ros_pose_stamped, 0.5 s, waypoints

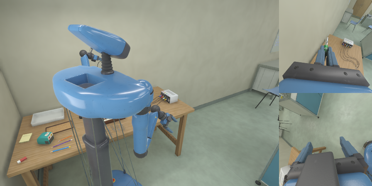R 418 -294 978, 43 -55 -72, -89 -11 -44, 94. L 513 655 1370, 90 -8 -42, -8 -100 0, 12. Base. Camera -527 -671 1763, 71 55 -44, 61 -79 0
right_pose: {position: {x: 0.4183, y: -0.2940, z: 0.9780}, orientation: {x: 0.645, y: -0.666, z: 0.373, w: 0.041}}
right_gripper: {position: 0.0940}
left_pose: {position: {x: 0.5126, y: 0.6555, z: 1.3698}, orientation: {x: 0.842, y: -0.035, z: 0.537, w: 0.024}}
left_gripper: {position: 0.0125}
base: {forward: 0.0000, left: 0.0000, turn_left: 0.000}

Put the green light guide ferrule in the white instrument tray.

right_pose: {position: {x: 0.4176, y: -0.2946, z: 0.9782}, orientation: {x: 0.645, y: -0.666, z: 0.373, w: 0.041}}
left_pose: {position: {x: 0.5117, y: 0.6545, z: 1.3709}, orientation: {x: 0.842, y: -0.035, z: 0.538, w: 0.024}}
left_gripper: {position: 0.0003}
base: {forward: -0.0989, left: 0.0588, turn_left: 0.174}
